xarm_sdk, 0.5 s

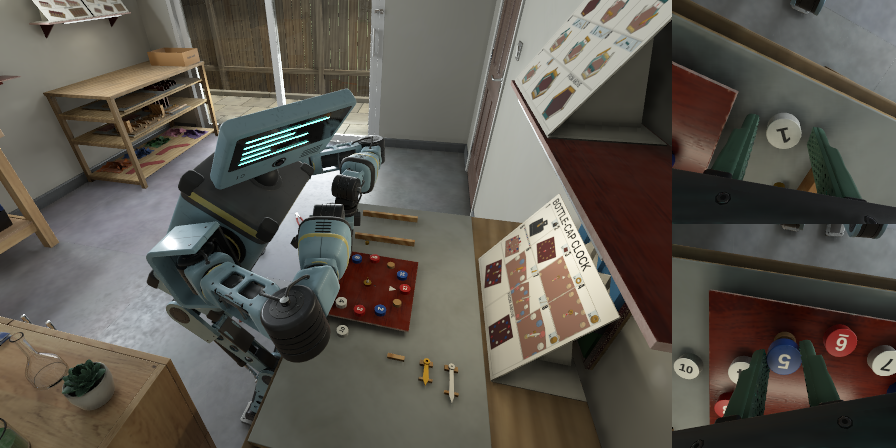R 338 -105 925, 0 -1 -100, -35 94 -1, 29. L 328 125 881, -1 1 -100, -19 98 1, 46. Base. Camera 526 -755 1606, -21 78 -59, 97 24 -3
right.set_servo_cartesian([338.0, -104.8, 924.8, -179.2, -0.3, -159.7])
right.set_gripper_position(225)
left.set_servo_cartesian([328.4, 125.4, 880.8, 179.5, -0.5, -169.2])
left.set_gripper_position(357)
base.move(0.0, 0.0, 0.0)

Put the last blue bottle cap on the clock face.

right.set_servo_cartesian([337.0, -104.5, 911.8, -179.2, -0.3, -159.2])
right.set_gripper_position(187)
left.set_servo_cartesian([328.4, 125.2, 880.8, 179.5, -0.5, -169.2])
base.move(0.0, -0.1, 0.0)
